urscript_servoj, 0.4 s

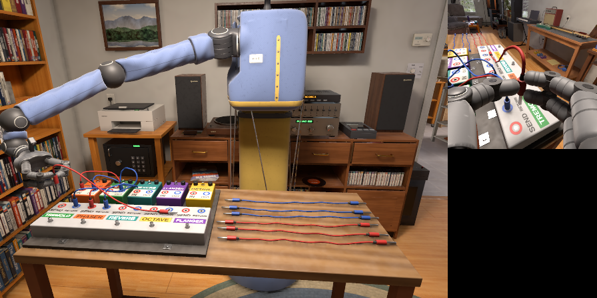R joints 64 60 -82 38 -59 77 102, 822 -692 167, 41 87 -26, 91 -42 0, 5, tips 0 -15 159, 15 12 161, -15 13 162. Torso joints 813. Base. Camera 1542 -36 537, -94 -13 -33, -13 99 -1
servoj([1.1167, 1.0511, -1.4236, 0.6674, -1.0336, 1.3466, 1.7873])
rq_move(246)
set_thumb([0.000, -0.015, 0.159])
set_index([0.015, 0.012, 0.161])
set_middle([-0.015, 0.013, 0.162])
set_torso([0.813])
set_base([0.000, 0.000, 0.0000])

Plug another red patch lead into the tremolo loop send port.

servoj([1.0777, 1.0056, -1.4855, 0.5768, -0.9556, 1.4287, 1.7970])
rq_move(255)
set_thumb([0.000, -0.003, 0.152])
set_index([0.015, 0.003, 0.155])
set_middle([-0.015, 0.001, 0.155])
